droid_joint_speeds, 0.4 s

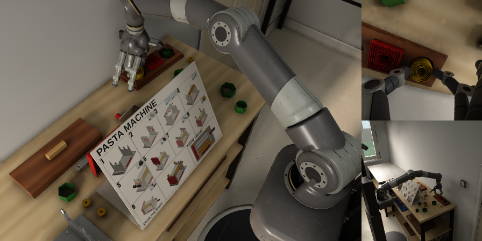R joints 23 63 14 50 -34 82 -134, 766 -208 51, 0 4 -100, -14 99 4, 49, tips 0 -38 176, 30 115 164, 0 34 178, -30 120 162. Torso joints 753. Base. Camera 199 518 915, 27 -55 -79, -86 -50 5

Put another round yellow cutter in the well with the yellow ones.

[0.00, 0.01, 0.00, -0.01, 0.00, 0.00, 0.00, 0.66, 0.000, -0.010, 0.002, 0.000, 0.000, 0.000, 0.000, 0.014, 0.002, 0.000, 0.000, 0.000, 0.000, 0.000, 0.000, 0.000]
